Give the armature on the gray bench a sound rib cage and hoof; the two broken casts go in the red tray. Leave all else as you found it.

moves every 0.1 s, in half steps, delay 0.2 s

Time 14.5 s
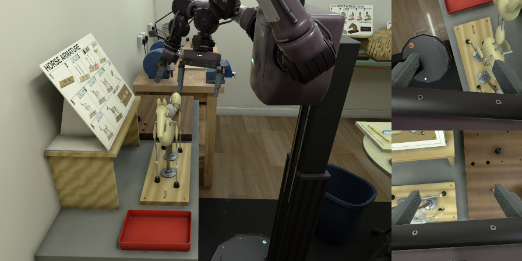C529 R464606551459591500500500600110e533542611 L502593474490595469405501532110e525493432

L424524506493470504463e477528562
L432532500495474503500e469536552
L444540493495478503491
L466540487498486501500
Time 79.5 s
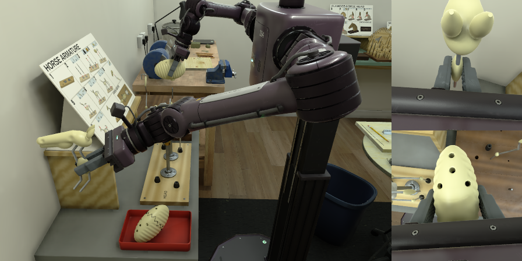C529 R474607566459591491478500598057e559552618 L436606390412542477475500597014e552542359

R520496448498464499500
R523498446500464500500
R523500444499464502500
R524502442499464502500
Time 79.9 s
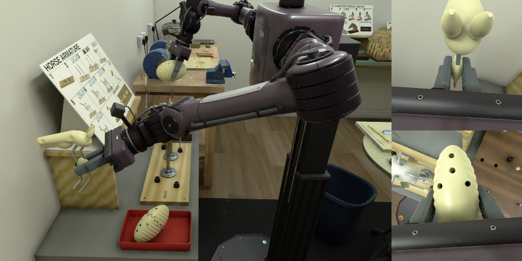C529 R477605555464591480452501588057e556551618 L436606390412542477475500597014e552542359

R525504445500466500500
R527504445500466500500e469482494 Le495498503
R528504443500464500500e467480491
R528502443498464499500e463482490 Le497494503
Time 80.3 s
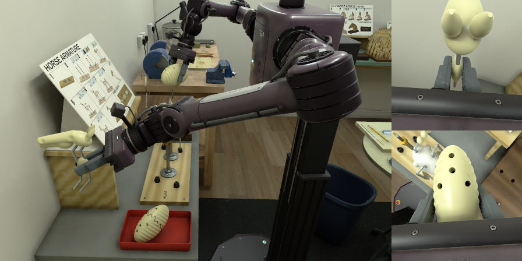C529 R482606542470591471430500572057e551550617 L436606390412542477475500597014e552542359

R527504445498464499500
R527504445500464500500
R527504445500464500500
R527504445499464502500
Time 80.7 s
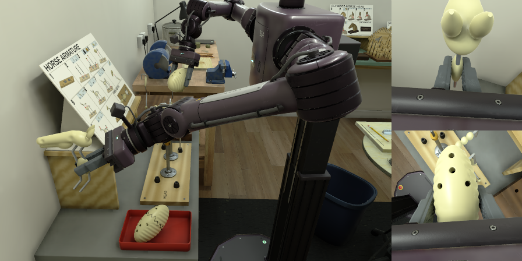C529 R488607528481591463411500546057e541545615 L436606390412542477475500597014e552542359

R527504445498464499500
R529506446498466499500
R525514445499468502500e446482469
R521526446500472500500e442484463
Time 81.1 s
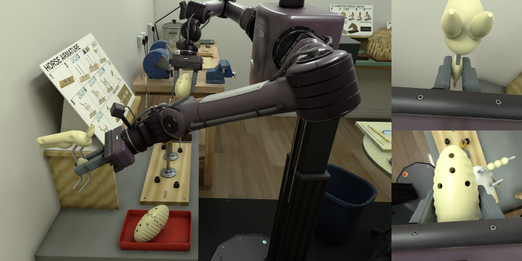C529 R493608515492591459402501520057e531542610 L436606390412542477475500597014e552542359

R513536452500482500500e444496462
R509544459498490499500e453508467
R505548466e461510469
R503546472
